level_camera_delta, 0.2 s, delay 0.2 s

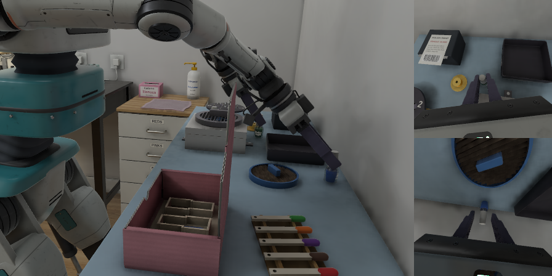R 299 285 768, 70 71 -9, 13 0 99, 50. L 180 287 1089, 57 82 8, 14 0 -99, 20. Base. Camera 344, 1 31 95, 100 -5 0

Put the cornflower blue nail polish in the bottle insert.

R500500500500500500466 L500500500500500500496
